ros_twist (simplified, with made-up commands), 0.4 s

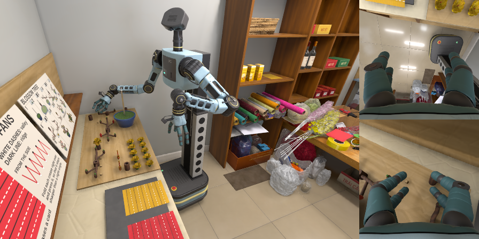R 569 -404 102, 75 36 -55, 43 -90 -1, 46, tips 19 -31 131, 19 31 131, -19 31 131, -19 -31 131. L 260 397 216, 0 0 -100, 0 -100 0, 112, tips 19 66 131, 19 -66 131, -19 -66 131, -19 66 131. Base. Camera 659 1116 751, -44 -77 -47, -87 48 2

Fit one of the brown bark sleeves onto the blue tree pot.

right_twist: {linear: {x: 0.077, y: -0.056, z: -0.020}, angular: {x: 0.07, y: -0.20, z: -0.42}}
right_gripper: {position: 0.046}
right_thumb: {thumb_x: 0.000, thumb_y: 0.000, thumb_z: 0.000}
right_index: {index_x: 0.000, index_y: 0.000, index_z: 0.000}
right_middle: {middle_x: 0.000, middle_y: 0.000, middle_z: 0.000}
right_ring: {ring_x: 0.000, ring_y: 0.000, ring_z: 0.000}
left_twist: {linear: {x: 0.000, y: 0.000, z: 0.000}, angular: {x: 0.00, y: 0.00, z: 0.00}}
left_gripper: {position: 0.112}
left_thumb: {thumb_x: 0.000, thumb_y: 0.000, thumb_z: 0.000}
left_index: {index_x: 0.000, index_y: 0.000, index_z: 0.000}
left_middle: {middle_x: 0.000, middle_y: 0.000, middle_z: 0.000}
left_ring: {ring_x: 0.000, ring_y: 0.000, ring_z: 0.000}
cmd_vel: {linear: {x: 0.000, y: 0.000}, angular: {z: 0.000}}
